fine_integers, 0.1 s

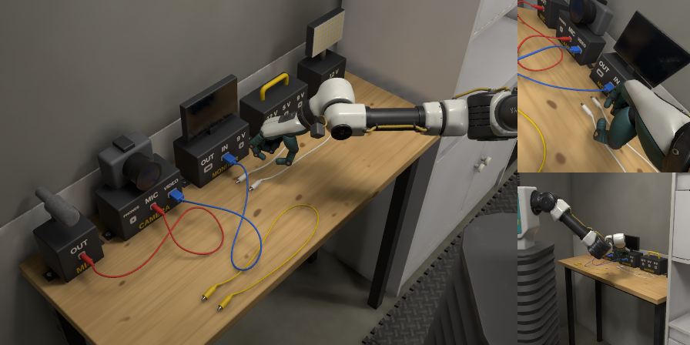R 466 -472 66, 16 12 -98, 97 -20 13, 12, tips 17 28 107, 17 66 108, 6 44 75, -10 40 66, -22 39 60. Base. Camera 450 555 1018, 3 -72 -69, -100 -5 1
46615,-47192,6555,24081,19757,3112,1159,1735,2808,10688,1733,6571,10810,621,4363,7457,-981,4000,6633,-2167,3887,5998,0,0,0

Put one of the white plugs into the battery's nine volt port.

47197,-47344,5926,25632,18537,4376,1172,1738,2793,10693,1695,6576,10814,618,4366,7471,-986,4001,6643,-2148,3889,6009,-4,4,1
